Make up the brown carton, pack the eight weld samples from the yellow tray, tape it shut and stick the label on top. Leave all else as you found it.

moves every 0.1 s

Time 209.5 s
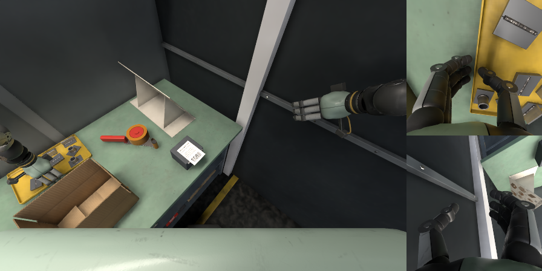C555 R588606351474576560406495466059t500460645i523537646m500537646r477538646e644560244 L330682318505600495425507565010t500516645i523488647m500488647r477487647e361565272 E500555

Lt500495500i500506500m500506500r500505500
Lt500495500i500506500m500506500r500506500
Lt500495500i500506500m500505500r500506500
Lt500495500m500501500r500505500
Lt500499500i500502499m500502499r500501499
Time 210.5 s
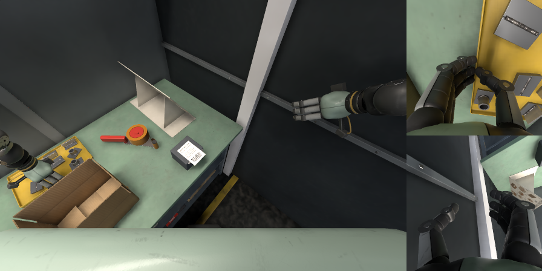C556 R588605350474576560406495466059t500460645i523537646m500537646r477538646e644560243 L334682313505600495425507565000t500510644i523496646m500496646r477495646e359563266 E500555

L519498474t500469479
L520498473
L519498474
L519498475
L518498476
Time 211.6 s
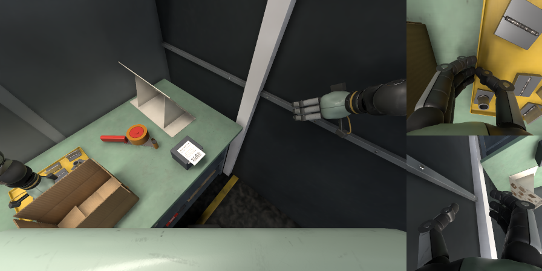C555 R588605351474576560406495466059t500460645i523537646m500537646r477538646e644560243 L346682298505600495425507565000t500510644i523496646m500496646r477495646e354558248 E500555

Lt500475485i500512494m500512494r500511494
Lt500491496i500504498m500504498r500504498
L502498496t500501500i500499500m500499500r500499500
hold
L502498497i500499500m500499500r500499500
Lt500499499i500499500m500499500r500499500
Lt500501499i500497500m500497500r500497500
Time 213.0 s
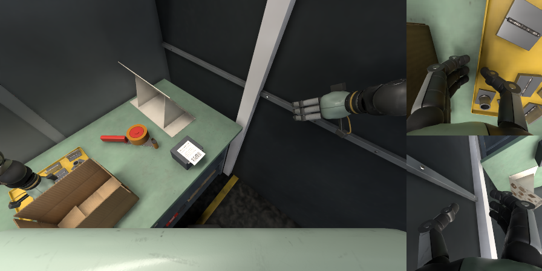C555 R588606351474576560406495466059t500460645i523537646m500537646r477538646e644560244 L346682297505600495425507565020t500520645i523483647m500483646r477483647e353558248 E500555

L501499499t500498500
L501499498
L501496498
L501485498
L501473499
L501462499
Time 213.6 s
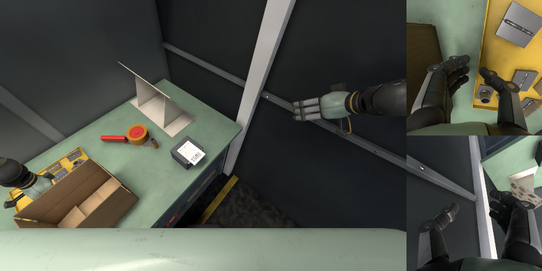C555 R588606351474576560406495466059t500460645i523537646m500537646r477538646e644560244 L347676297505600495425507565018t500519645i523483647m500483646r477483647e353556244 E500555

L501459499
L500473499
L500490499
hold
hold
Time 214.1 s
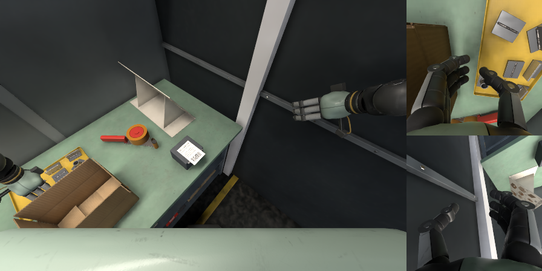C555 R588606351474576560406495466059t500460645i523537646m500537646r477538646e644560244 L346665297505600495425507565018t500519645i523483647m500483646r477483647e352554238 E500555

R492500494 L487499514503501500500t500502500i500498500m500498500r500498500
R484500489e499505503 L475497528506503501500t500503500i500497500m500497500r500497500
R480500488500501500500e499511505 L469496534507503501500
R480500489e499510506 L469496533508503501500
R480500489 L469496533508503502500
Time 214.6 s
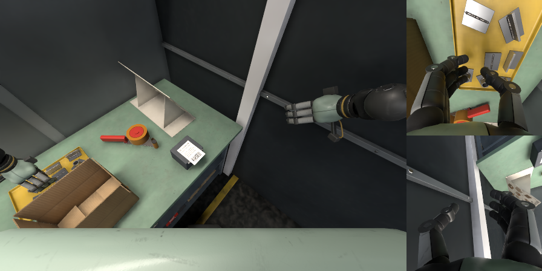C555 R580606347474575560406495467059t500460645i523537646m500537646r477538646e643562246 L334663311505600505427500569024t500521645i523480647m500480646r477480647e353555246 E500555

R481500488500501500500e498506509 L470495532507503502500
R482501488 L470495532507503502500
R483500489 L472495531507503502500
R490500493 L483497519505502501500
R497500497
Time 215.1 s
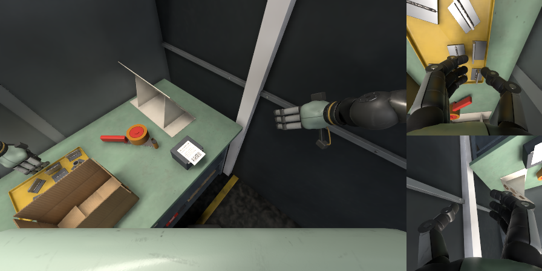C555 R571606342475576561406495467059t500460645i523537646m500537646r477538646e642567250 L320662327503599516431491572024t500522645i523480647m500480646r477480647e356558259 E500555

hold
hold
hold
hold
R502500500
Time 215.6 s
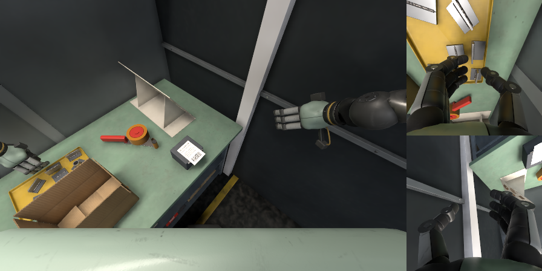C555 R571606342475576561406495467059t500460645i523537646m500537646r477538646e642567251 L320662327503599516431490572024t500522645i523480647m500480646r477480647e356558259 E500555

R504501499
hold
hold
hold
hold
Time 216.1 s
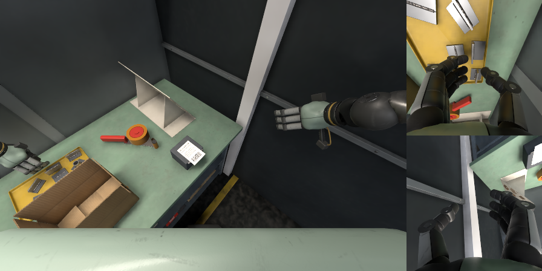C555 R571606342475576561406495467059t500460645i523537646m500537646r477538646e642566250 L320662327503599516431490572024t500522645i523480647m500480646r477480647e356558259 E500555

L499514501500499500500e504504510
L498530502500498500500e507510518
L499534502500498501500e508514517
L500530500e507514514
L501520498501500500500
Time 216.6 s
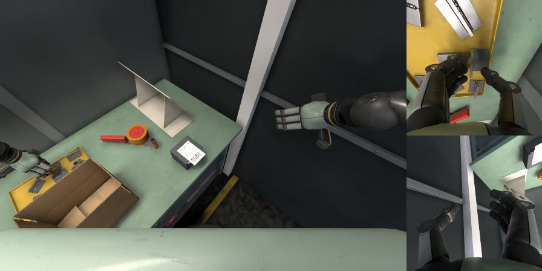C555 R571606342475576560406495467059t500460645i523537646m500537646r477538646e642566249 L319677327502599516430490570024t500522645i523480647m500480646r477480647e359563265 E500555

L501512498
hold
L501500499
hold
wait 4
L500498499
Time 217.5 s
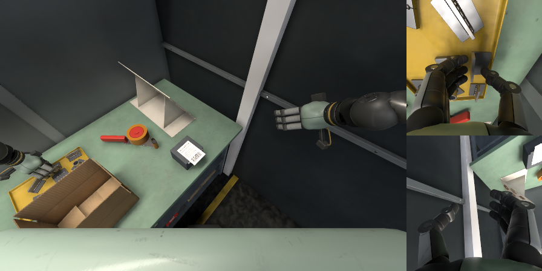C555 R571606342475576561406495467059t500460645i523537646m500537646r477538646e642566249 L319679328502599517430490570024t500522645i523480647m500480646r477480647e359565267 E500555

hold
L501498499
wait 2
Lt500496500i500504500m500503500r500504500
Lt500495500i500506500m500504500r500506500
Lt500495500m500504500
Lt500495500i500506500m500504500r500506500
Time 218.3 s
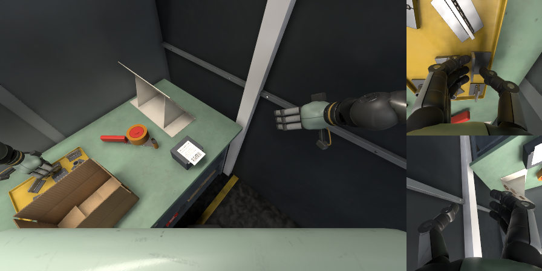C555 R571606342475576560406495467059t500460645i523537646m500537646r477538646e642566249 L319679328502599517430490570017t500518645i523485647m500483646r477485647e359565267 E500555

Lt500495500i500506500m500504500r500506500
Lt500495500i500506500m500504500r500506500
Lt500495500i500500499m500504500r500506499
Lt500495500i500499499m500504500r500501499
Lt500495500m500504500
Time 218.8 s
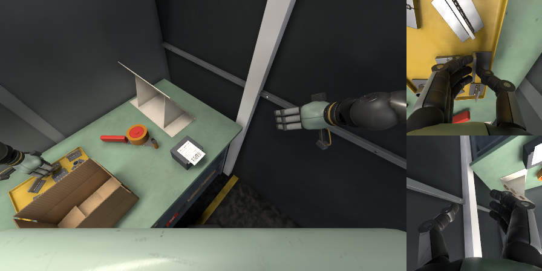C555 R571606342475576560406495467059t500460645i523537646m500537646r477538646e642566249 L319679328502599517430490570005t500511645i523488647m500489646r477491647e359565267 E500555

Lt500495500m500504500
Lt500499500m500501500
Lt500488493i500507497m500506497r500507497
Lt500476485i500514494m500513493r500514494
Lt500469478i500518492m500518491r500518492
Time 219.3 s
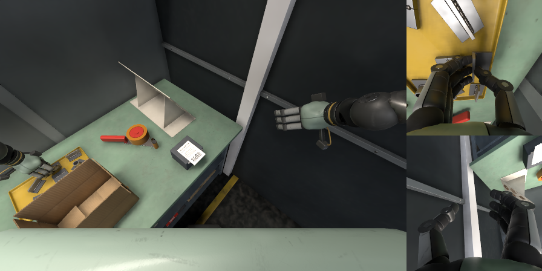C555 R571606342475576560406495467059t500460645i523537646m500537646r477538646e642566249 L319679327502599517430490570000t500507644i523489646m500490646r477492646e359565267 E500555

L501494499
L501485499t500471480
L504473497
L511461494501500500500t500472481r500517492
L521455491502499499500
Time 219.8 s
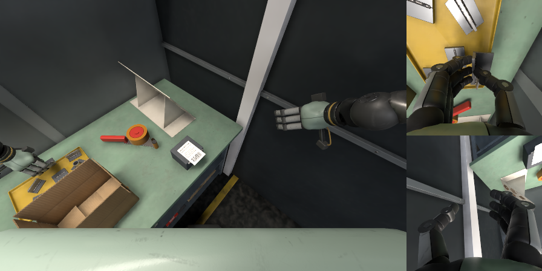C555 R571606342475576560406495467059t500460645i523537646m500537646r477538646e643566249 L322666326502598518429489570000t500507643i523489646m500490646r477491646e356559259 E500555

L529458488502499497500
L534461487503499497500
L536461487503499497500
L536461487503498497500
L535462487503498496500
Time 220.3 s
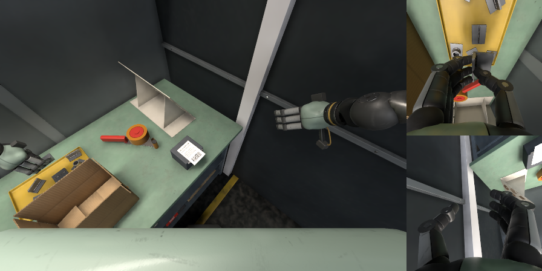C555 R571606342475576560406495467059t500460645i523537646m500537646r477538646e642566250 L340645320506597523427488567000t500507643i523489646m500490646r477491646e353553236 E500555

L535462487502499496500
L535462487502499497500e502502475
L535464487503499497500
L537466487502499496500
Re500501500 L539473485500499497500e503489485
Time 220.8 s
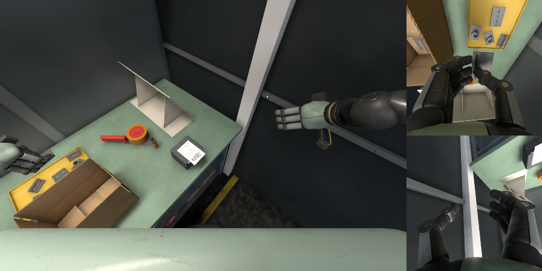C555 R571606342475576560406495467059t500460645i523537646m500537646r477538646e642566250 L359626313510595528425489565000t500507643i523489646m500490646r477491646e354553221 E500555

L543481485498498498500e502482491
L547490484496498498500t500473482m500518491r500518491e501481497
L549496483495498499500e500482502
L548501483494499500500e498486508
L548502484494499500500e497493516
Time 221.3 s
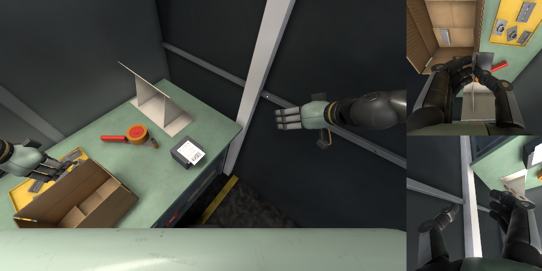C555 R571606342475576560406495467059t500460645i523537646m500537646r477538646e642567250 L384623304510597520422495563000t500507643i523490646m500491646r477492646e354544220 E500555

L547509484494498500500e497497523
L542520485493499501500
L531521488493500501500
L514510494
hold
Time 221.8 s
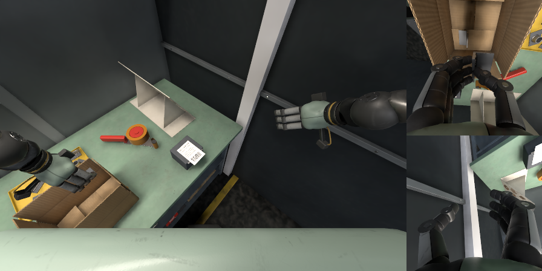C555 R571606342475576560406495467059t500460645i523537646m500537646r477538646e642567249 L400630298508599511422500562000t500507643i523490646m500491646r477492646e353546232 E500555

hold
hold
hold
hold
L500500501
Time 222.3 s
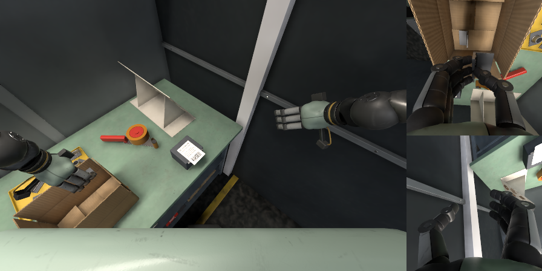C555 R571606342475576560406495467059t500460645i523537646m500537646r477538646e642567250 L400630298509599511422500562000t500507643i523490646m500491646r477492646e353546232 E500555

L500500500
hold
hold
L503518497500499500500
L505537496
L503545498
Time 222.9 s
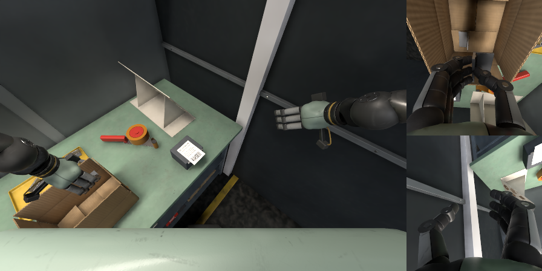C555 R571606342475576561406495467059t500460645i523537646m500537646r477538646e642567250 L401639298509599511421500561000t500507643i523490646m500491646r477492646e352547234 E500555

L498545501
L495544502
L493543503
L491542505
L490541506
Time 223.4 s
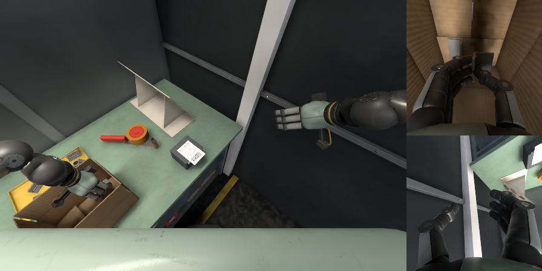C555 R571606342475576561406495467059t500460645i523537646m500537646r477538646e642567250 L398663300509599510421500561000t500507643i523490646m500491646r477492646e353554242 E500555

L493536504
L498528501t500474483m500519490r500519490
L500517499
L500509499
L501503499
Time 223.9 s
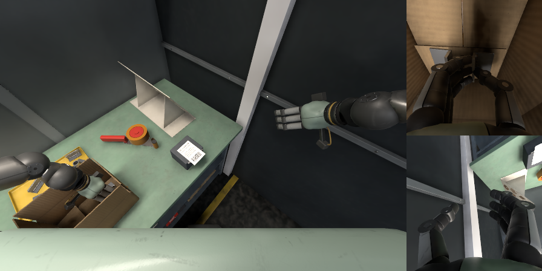C555 R571606342475576560406495467059t500460645i523537646m500537646r477538646e642566250 L396677301509599511421500561000t500507643i523490646m500491646r477492646e353560246 E500555

hold
hold
hold
L500500499t500486493i500509497m500510496r500510496
Lt500501500i500501500m500501500r500501500
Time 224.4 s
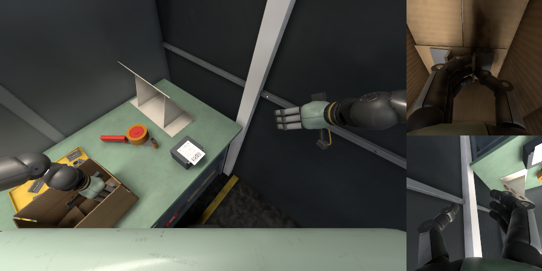C555 R571606342475576560406495467059t500460645i523537646m500537646r477538646e642567250 L396678301508599511421500561000t500508644i523490646m500491646r477491646e353560247 E500555

Li500499500m500499500r500499500
hold
Lt500499500i500499500m500499500r500499500
Lt500500499i500499500m500499500r500499500
Lt500504500i500495500m500495500r500495500
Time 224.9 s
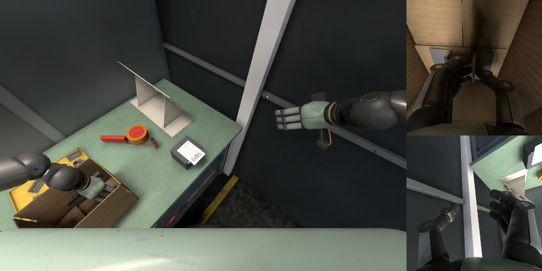C555 R571606342475576560406495467059t500460645i523537646m500537646r477538646e642567250 L396678301509599511421500561004t500510644i523488646m500489646r477490646e353560247 E500555

Lt500512500i500491500m500491500r500491500
Lt500514500
Lt500509501
Lt500504501i500499501r500497501
hold
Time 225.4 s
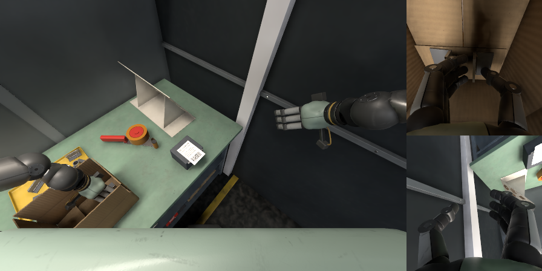C555 R571606342475576561406495467059t500460645i523537646m500537646r477538646e642567250 L396678301509599511421500561024t500522645i523479646m500480646r477481647e353560247 E500555

L500492499
L500479499
L505466497
L512456491
L514451489
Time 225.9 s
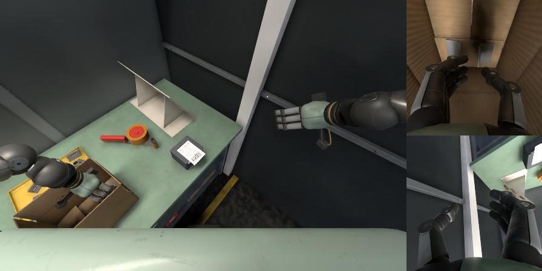C555 R571606342475576561406495467059t500460645i523537646m500537646r477538646e642567250 L399662299509599511421500561025t500522645i523480647m500480646r477480647e353554242 E500555

L510449491
L505447495
L500446500
L493448505501500500500e500493485
L485452510502500500500
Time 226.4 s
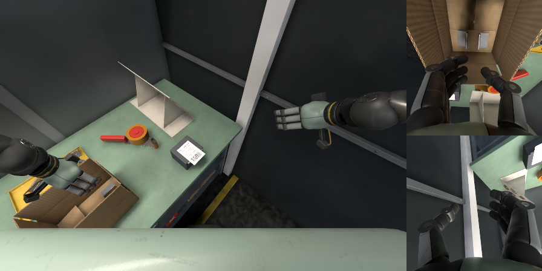C555 R571606342475576560406495467059t500460645i523537646m500537646r477538646e642567250 L399634299508599513421498561025t500522645i523480647m500480646r477480647e352547233 E500555

L477460516503500500500
L469471522504501501500
L462482528504502503500
L458492531502503505500
L458499531501503507500
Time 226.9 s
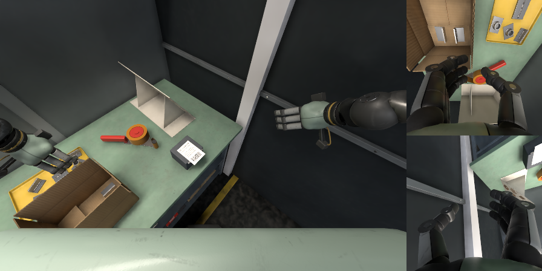C555 R571606342475576561406495467059t500460645i523537646m500537646r477538646e642567250 L380623313504598518423491564025t500522645i523480647m500480646r477480647e353546232 E500555

L458503531501502508500
L461508528500502508500
R501499498 L464517526498502508500
L467526525496502509500
L468533525495502510500
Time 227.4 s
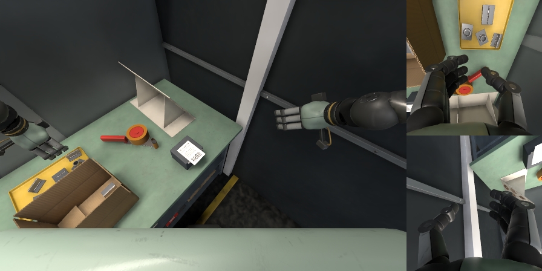C555 R571606342475576561406495467059t500460645i523537646m500537646r477538646e642566250 L360632329491599514428484567025t500522645i523480647m500480646r477480647e353552247 E500555

L469536524494502510500
L469537523493502509500
L469537523493502509500
L470536523494502510500
L470536523494502510500
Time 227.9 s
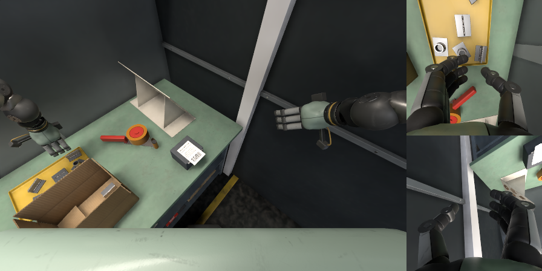C555 R571606342475576561406495467059t500460645i523537646m500537646r477538646e642566249 L342652341476597501433482572025t500522645i523480647m500480646r477480647e359564268 E500555

L469536524494502510500e526518547
L477527519496502508500
L489511509
L497501500500500502500
hold
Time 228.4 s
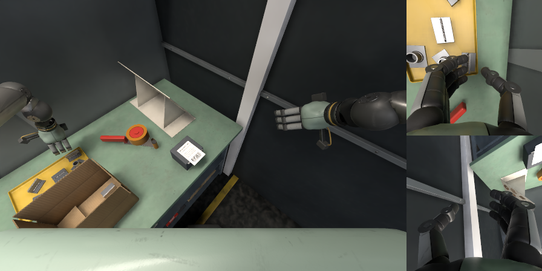C555 R571606341475576561406495467059t500460645i523537646m500537646r477538646e642566249 L334662347468595496436481575025t500522645i523480647m500480646r477480647e368570281 E500555

L501499499
hold
L502509499
L503525497501498500500
L503534496
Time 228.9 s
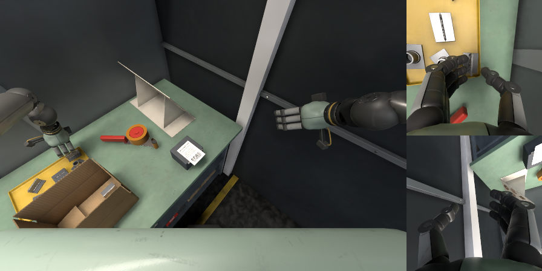C555 R571606342475576560406495467059t500460645i523537646m500537646r477538646e642566249 L335669347468595496435481573025t500522645i523480647m500480646r477480647e369572282 E500555

L502533498
L500526499
L500517499
L500508499
hold
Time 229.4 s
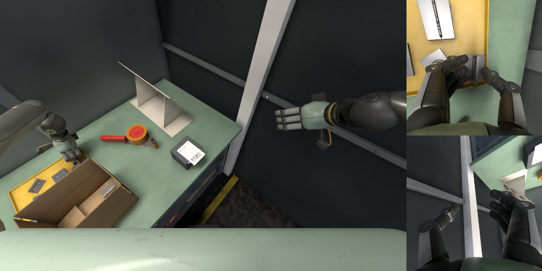C555 R571606342475576561406495467059t500460645i523537646m500537646r477538646e642566249 L335679347468595497435481573025t500522645i523480647m500480646r477482646e372578285 E500555

L501501499
Lr500498501
Lr500497501
Lt500496500i500504500m500503501r500502501
Lt500494500i500506500m500504501r500504501
Lm500505500
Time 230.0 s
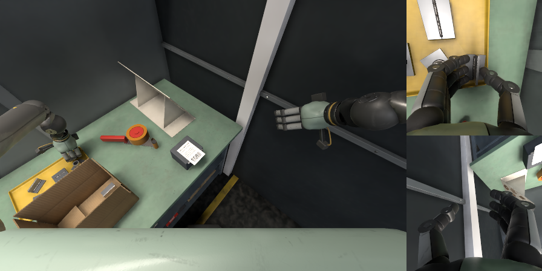C555 R571606342475576560406495467059t500460645i523537646m500537646r477538646e642566249 L335679347468595497435481573019t500519645i523484647m500482647r477485646e372578285 E500555

Lt500494500i500506500m500506500r500504501
Lt500499500i500506500m500506500r500504501
Li500506500m500506500r500505500
Li500506500m500506500r500505500
Li500506500m500506500r500505500
